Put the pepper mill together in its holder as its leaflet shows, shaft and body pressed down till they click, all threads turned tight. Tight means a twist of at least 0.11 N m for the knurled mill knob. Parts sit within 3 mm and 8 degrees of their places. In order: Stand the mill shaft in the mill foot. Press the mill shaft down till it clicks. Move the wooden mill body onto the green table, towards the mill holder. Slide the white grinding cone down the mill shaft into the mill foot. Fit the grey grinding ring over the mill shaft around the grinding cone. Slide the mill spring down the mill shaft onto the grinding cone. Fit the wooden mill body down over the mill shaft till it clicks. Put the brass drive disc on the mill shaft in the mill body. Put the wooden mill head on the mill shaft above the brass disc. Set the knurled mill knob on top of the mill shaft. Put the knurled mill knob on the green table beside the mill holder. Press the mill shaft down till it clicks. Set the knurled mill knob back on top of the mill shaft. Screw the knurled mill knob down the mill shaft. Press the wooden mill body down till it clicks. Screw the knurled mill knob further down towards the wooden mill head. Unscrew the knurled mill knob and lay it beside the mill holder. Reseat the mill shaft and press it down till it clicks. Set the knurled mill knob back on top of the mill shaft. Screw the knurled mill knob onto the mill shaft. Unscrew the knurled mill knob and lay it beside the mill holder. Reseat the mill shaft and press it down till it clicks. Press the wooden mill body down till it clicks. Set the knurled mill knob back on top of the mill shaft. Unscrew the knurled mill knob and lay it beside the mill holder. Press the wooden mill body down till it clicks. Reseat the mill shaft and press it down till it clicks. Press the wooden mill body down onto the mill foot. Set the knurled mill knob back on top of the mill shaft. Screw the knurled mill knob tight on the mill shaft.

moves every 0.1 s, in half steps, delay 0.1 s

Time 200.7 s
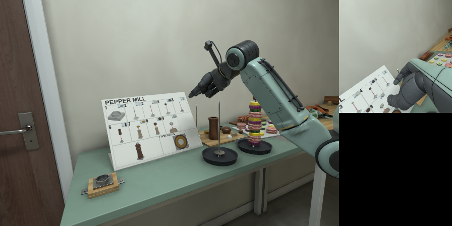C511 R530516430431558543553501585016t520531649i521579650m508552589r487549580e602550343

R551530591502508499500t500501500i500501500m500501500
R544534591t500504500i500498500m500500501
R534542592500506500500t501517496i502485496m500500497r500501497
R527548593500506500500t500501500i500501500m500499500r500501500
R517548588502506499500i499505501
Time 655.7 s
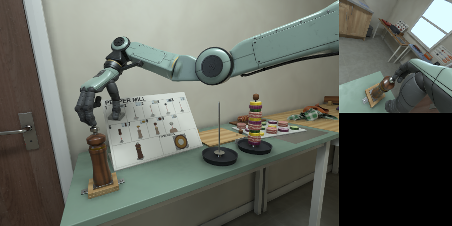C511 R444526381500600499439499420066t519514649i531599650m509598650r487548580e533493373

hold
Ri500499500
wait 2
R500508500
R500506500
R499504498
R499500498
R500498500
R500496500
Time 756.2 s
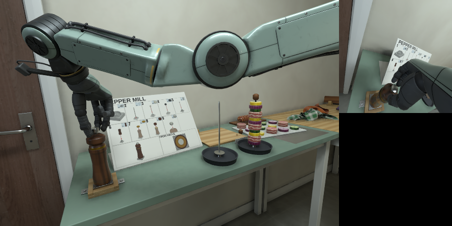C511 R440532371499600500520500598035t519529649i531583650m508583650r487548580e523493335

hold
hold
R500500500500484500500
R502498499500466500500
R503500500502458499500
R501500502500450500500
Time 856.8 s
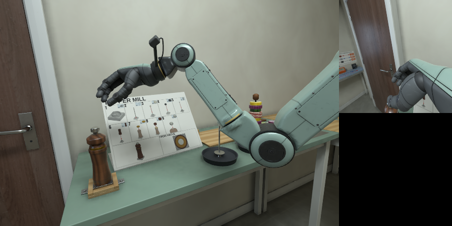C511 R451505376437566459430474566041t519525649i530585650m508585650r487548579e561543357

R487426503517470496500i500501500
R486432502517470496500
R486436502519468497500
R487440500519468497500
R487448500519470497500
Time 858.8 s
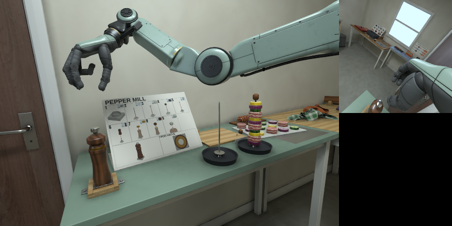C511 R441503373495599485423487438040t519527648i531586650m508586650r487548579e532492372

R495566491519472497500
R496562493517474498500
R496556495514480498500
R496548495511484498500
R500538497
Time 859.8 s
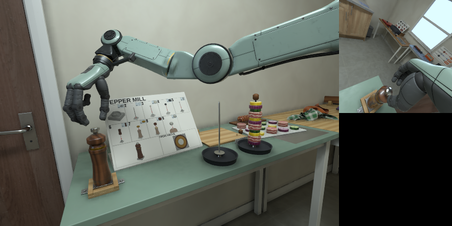C511 R440523372500600500440500420040t519527648i531586650m508586650r487548579e530491367

hold
R500510500
R500520500t500505499i500497499m500498499
R500524500t500501500i500498500m500499500
R500522500t500502500m500499500
R500522500t501508499i500496500m500496500r500501498
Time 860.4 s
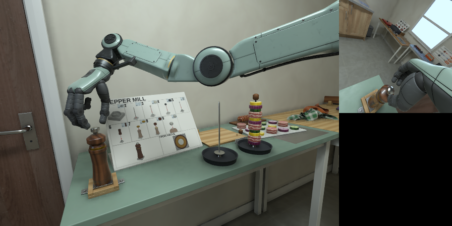C511 R440528372500600500440500420037t519529648i531584650m508585649r487548579e531494367

R500518500t500499500i500499500m500499500r500500501
R500510500t500502500i500498500m500499500r500500501
Rt499496501i500502500
hold
hold
hold
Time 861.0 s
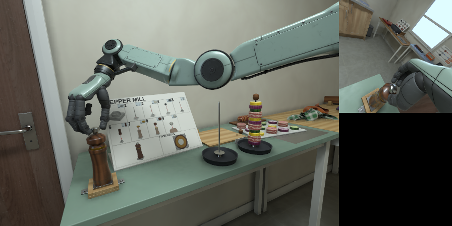C511 R440531372500600500440500420035t519529649i531583650m508583649r487548580e531495367

Rt500504500i500497500m500498500
Rt500505500i500496500m500496500
Rt500505500i500496500
Rt500504500i500496500m500496500
Rt500504500i500496500m500496500
Rt500504500i500496500m500496500
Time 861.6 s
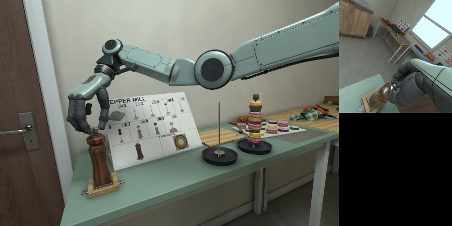C511 R440531372500600500440500420023t520536649i531578650m508578649r487548580e531495367

Rt500504500i500496500m500496500
Rt500499500i500501500m500496501
Ri500501500m500496501
Rm500495500
Rt501508498i500496499m500498498r500500499
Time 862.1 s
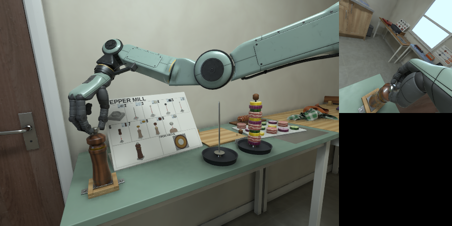C511 R440531372500600500440500420020t519536649i531577650m508573650r487548580e531495367

Rt501517495i499492498m500496497r500500497
Rt501519495i499491498m500495497r500500496
Rt502519494i498491497m499492496
Rt503522493i498489497m499490496r500500496
Rt503523492i498488496m499489495
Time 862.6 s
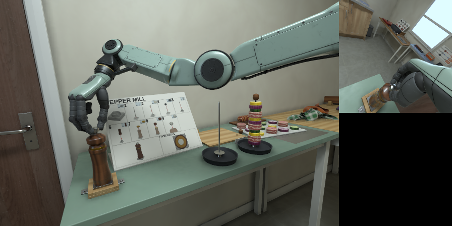C511 R440531372500600500440500420015t519540648i531576650m508572649r487548575e531495367

Rm500490496r500500497
Ri498487496r500501497
Rr500501497
R500500500
R502502499r500501497
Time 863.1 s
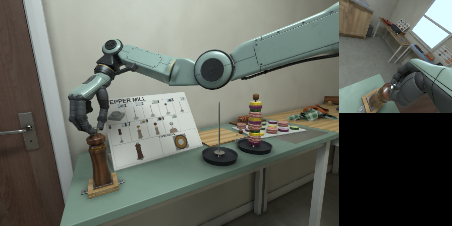C511 R440531372500600500440500420015t519540648i531575650m508572649r487549571e531495367

R502506499
R500510500
R500514500t503526491i498486496m499489495r500502499
R500516500t504529489i498484495m499487494
R500520500t504532487i497482494m499486493
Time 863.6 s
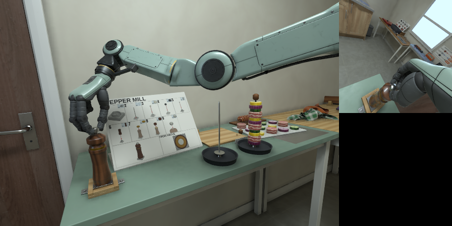C511 R440531372499600500440499420014t519540648i531575650m508572649r487551568e531496367

R500522500
R500522500
hold
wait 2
R498514501
R498512501500504497500
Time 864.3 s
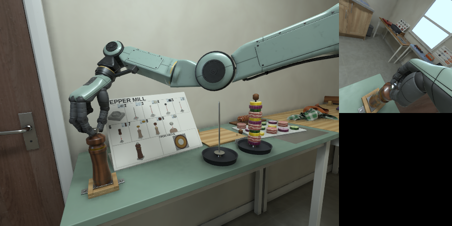C511 R440532372499600500440499420013t519541648i531575650m507571648r487552568e531496367

R500510500500520497500
R501510502502536499500
R501512502500550500500
R500512500499558498500
R502512499500564497500i497481493m500488495
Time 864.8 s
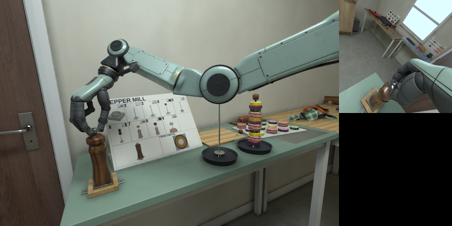C511 R440532372499600500422499437013t519541648i531575650m507571648r487552568e535507365

R502512499502570499500
R500512500502564499500
R500512500502554499500
R500510500502536499500
hold
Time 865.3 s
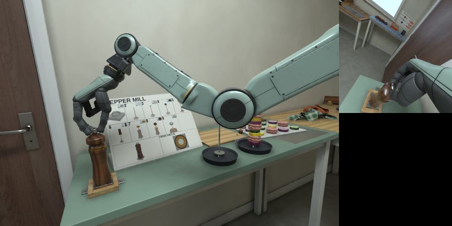C511 R441532372499600500400499494012t518541648i532575650m507571648r487552568e540521356

hold
R500510500499504498500
R500510500499520498500
R500512500500538497500t506530488
R499512498500554497500
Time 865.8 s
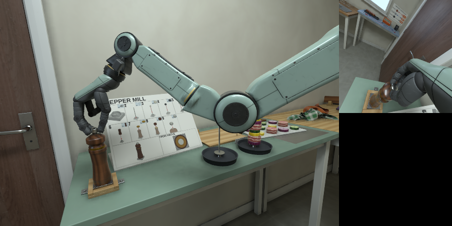C511 R441532372499600499400499508012t518541648i532575650m507571648r487552568e540523353

R500512497502566499500
R502512499502572499500
R499512498500572497500
R499510498500562497500
R499510498503548497500i495481492m500488495
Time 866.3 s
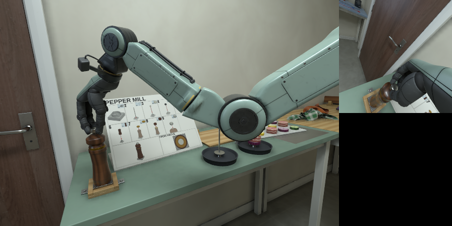C511 R441532372499600499420500560013t519541648i532575650m507571648r487552568e538523344

R500510500503526497500
hold
R500510500499502498500
hold
hold
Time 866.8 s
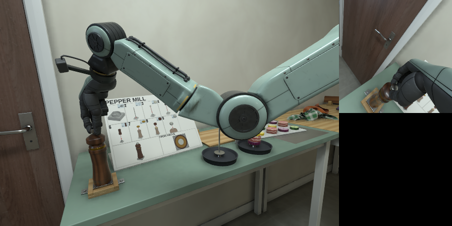C511 R441532371499600500436500577013t520541648i530575649m507570648r487552568e536521341

R500510500500518497500
R500510500500540497500
R499510498502556499500t504531487m500490496
R499510498502566499500
R499510498499566498500
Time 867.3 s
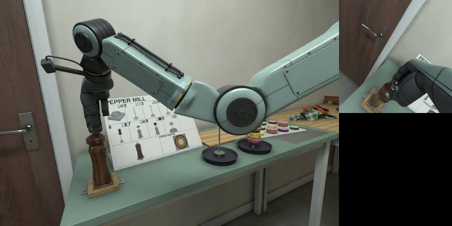C511 R441532371499600500464500593013t520541648i530575649m507570648r487552568e531513337

R498510501499560498500
R498510501500554497500
R499510498502546499500
R500510500502536499500
R498510501499520498500
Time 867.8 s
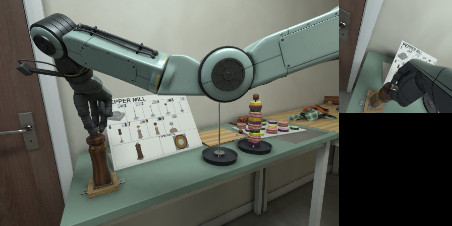C511 R441532371499600500511500599013t520541648i530575649m507570648r487552568e524498335

hold
R501510502
hold
hold
R498506501
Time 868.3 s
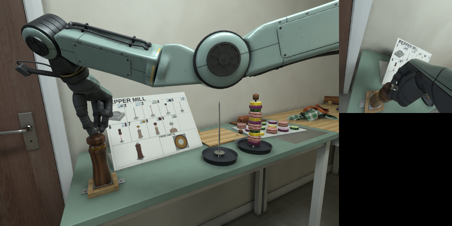C511 R441532371499600500520500598013t520541648i530575649m507570648r487552568e523493335

R498502501
R500500500t503531487
R501498502
Rt502528489i498481493m500491497r500500499
Rt501521493i498484495m500495499
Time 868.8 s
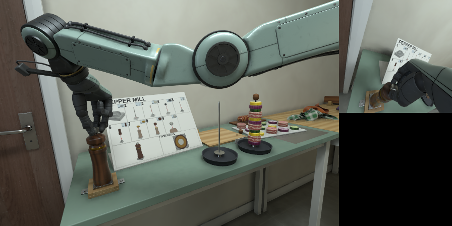C511 R441532371500600500520500598013t520541648i530576649m507570649r487552568e523493335

R500498500m500494498
hold
hold
Rt502514496i498490497m500495498
Rt500503499i500498499m500499499
Rt500499500i500501500m500501500
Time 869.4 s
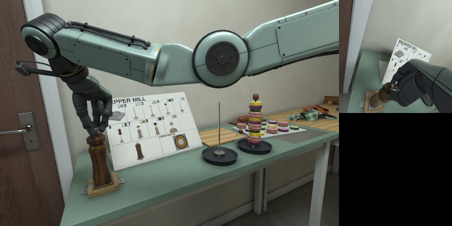C511 R441532371500600500520500598014t518540648i531575650m507571649r487552567e523492335

hold
Ri500501500m500501500
Rt500499500m500501500
Rt500497500i500503500m500504500
Rt500491500i499508500m500510500r500498505
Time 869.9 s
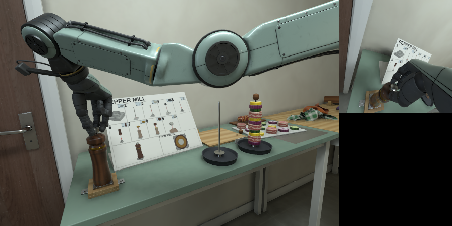C511 R441532371500600500520500598019t518538648i532578650m507573649r487552567e523492335

Rt501492500i499508500m501511500r500497507
Ri500504500m501506500r500497509
Rr500499507
Ri500498500r500500505
Ri500498500r500500503
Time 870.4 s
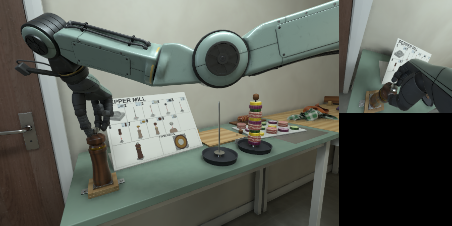C511 R441532371500600500520500598035t519529648i531585650m508583649r487549577e523493335

hold
hold
R500500500500484500500r500500501
R500498500500466500500
R501500502500458500500
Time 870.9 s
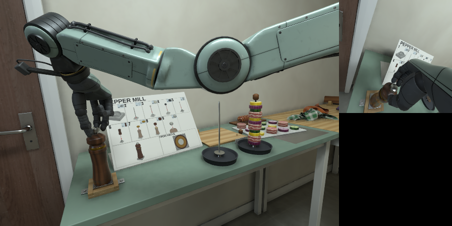C511 R440532371500600500511500599035t519529648i531583650m508583649r487549579e524495335

R501500502500450500500
R501500502500444500500
R501500502500440500500
R501500502500432500500
R501500502500424500500
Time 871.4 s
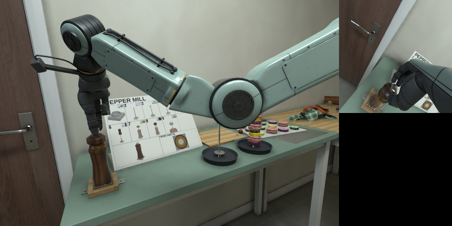C511 R441531371501600500452500588035t519529648i531583650m508583649r487549580e533516339

R501500502498420501500
R501500502498418501500
R500500503498418501500
R498500501497416500500
R498500501497416500500
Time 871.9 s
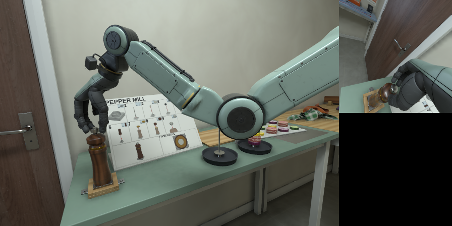C511 R441531372501600501404500527035t519529648i531583650m508583649r487549580e539523350

R498498501497418500500
R500498503497420500500
R501498502496424501500
R500500500496428501500
R498500501497432500500
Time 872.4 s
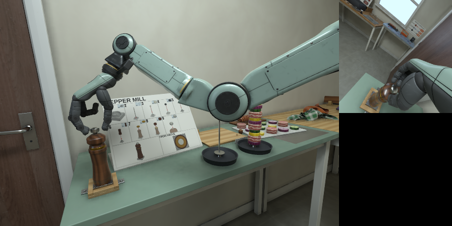C511 R441531372500600501408500460035t519529648i531583650m508583649r487549580e538516360

R498498501499440498500
R500498500499448498500
R502498499497458500500
R502498499497476500500
hold
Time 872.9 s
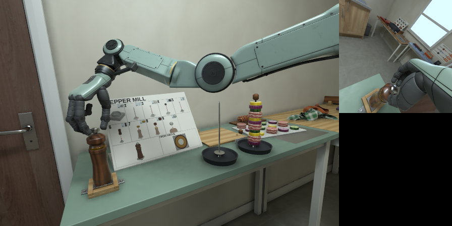C511 R440531372500600500440500420035t519529648i531583650m508583649r487549580e531495367

hold
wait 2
Rt500501500i500498500m500499500
Rt500504500i500495500m500496500
hold
Rt500504500i500495500m500496500
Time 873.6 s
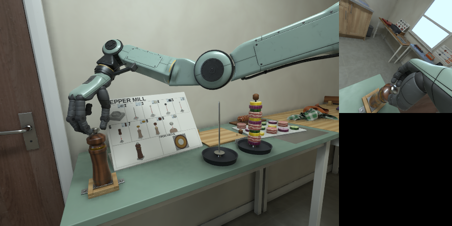C511 R440531372500600500440500420030t519531648i531580650m508581649r487549580e531495367

Rt500504500i500495500m500496500
Ri500495500m500496500
Rt500503500i500495500m500496500
Rt500503500i500495500m500496500
Rt500499500i500495500m500496500
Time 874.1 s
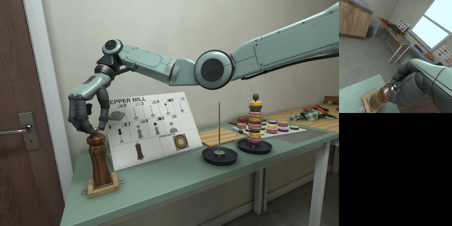C511 R440531372500600500440500420019t519535649i531572650m508575650r487549580e531495367

Rt501507498i499497499m500498499r500500499
Rt502520494i498491497m499493497r500500497
Rt504533488i497486494m499488494r500500496
Rt504534487i497484493m499485493
Ri497482493m499484493r500500497
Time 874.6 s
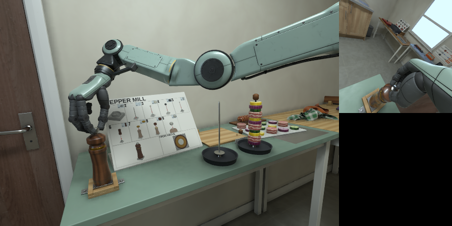C511 R440531372500600499440500420014t520539648i531571650m508573649r487549576e531495367

Rr500500497
Rr500500497
Rt503532487r500500497
R500498500r500501497
R500494500
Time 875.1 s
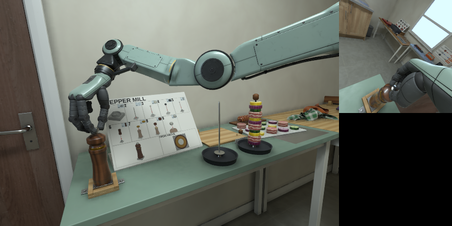C511 R440531372500600499440500420013t519539648i532569650m507573649r487549572e531495367

R498490501r500501497
R498492501
R500494500
Rr500501498
hold
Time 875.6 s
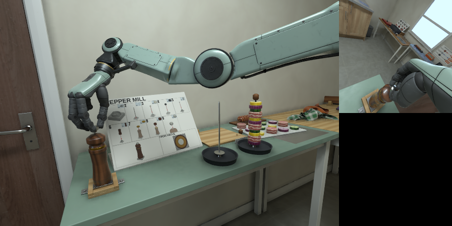C511 R440529372500600499440500420013t519539648i532569650m507573649r487550569e531494367

R500504500
R500508500
R501512502
R501510502
R500510500
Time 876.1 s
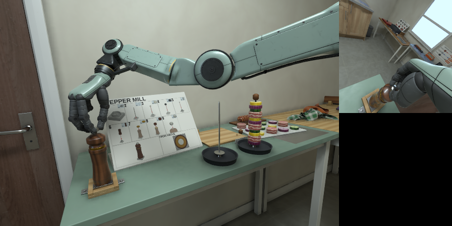C511 R440531372500600499440499420013t519539648i532569650m507573649r487551567e531495367

R500516500
R500520500
R498522501
R498526501
R500526500
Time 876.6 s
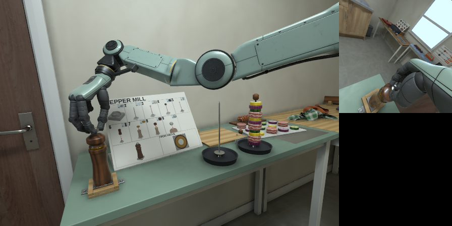C511 R440531372499600500440499420013t519539648i532569650m507573649r487551567e531495367

R500526500
R498526501
hold
hold
R498520501
R498518501500504497500
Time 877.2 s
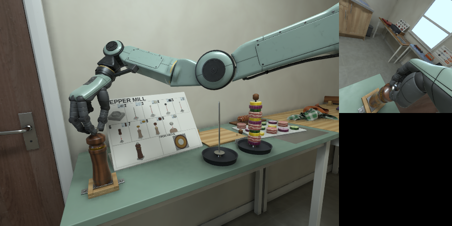C511 R440532372499600500440499420013t519539648i532569649m507573649r487551567e531496367

R498518501502520499500
R500518500502538499500
R502518499500550497500
R500518500499560498500
R500518500499560498500
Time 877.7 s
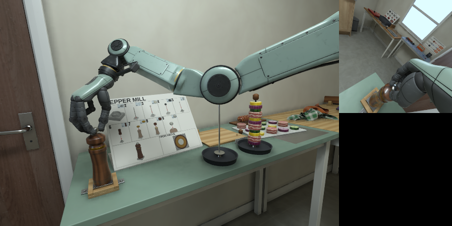C511 R440532372499600500418500443012t519540648i532569649m507573649r487551567e536511363

R502516499500554497500
R502516499500540497500
R499516498499520498500
hold
hold
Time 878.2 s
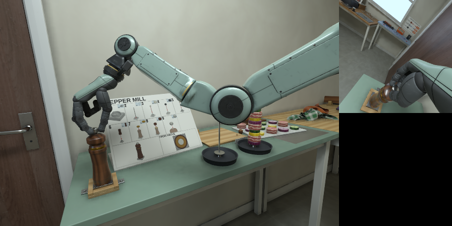C511 R441532372499600499403499475012t519540648i532569649m507574649r487551567e539518359

R500516503502520499500
R500516503500542497500
R500516500500560497500
R500518500500572497500
R500516500500566497500
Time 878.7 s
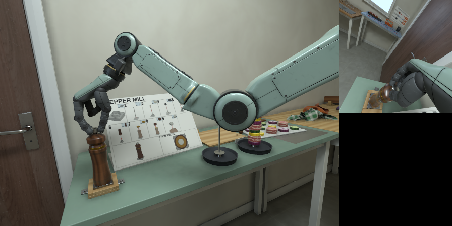C511 R441532372499600500400499503012t519540648i533569649m507573649r487551567e540522354

R500516500502552499500
R500516500502530499500
hold
R500516503
hold
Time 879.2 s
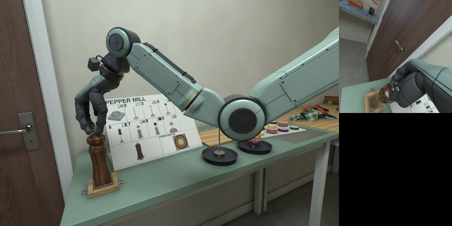C511 R441532371499600500409499541012t519540648i533569649m507574649r487551567e539524348

R500516503500504497500
R500516500500520497500
R500516497499540498500
R500516497499560498500
R499516498500572497500
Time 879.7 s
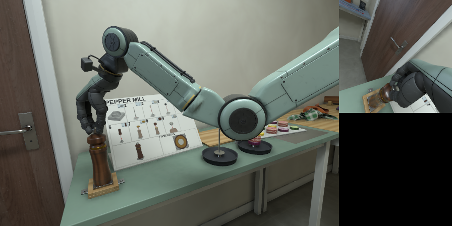C511 R441532372499600500420499560012t519540648i532569649m507574649r487551567e538523343

R499516498500566497500
R499516498500552497500
R500516500500528497500
R500516500500510497500
hold
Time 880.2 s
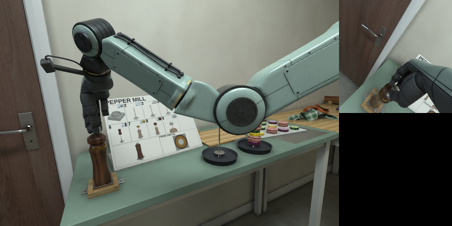C511 R441532372499600500454500589012t519540648i532569649m507574649r487551567e533517338

hold
R500516497500520497500
R500516497499540498500
R499516498499550498500
R499516498500556497500
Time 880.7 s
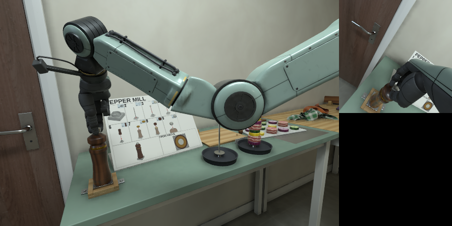C511 R441532371499600500473500596012t519540648i532569649m507574649r487551567e530511336

R499516498500556497500i495485494m501483492r500501500
R499516498499548498500
R500516500499540498500
R502516499500526497500
hold
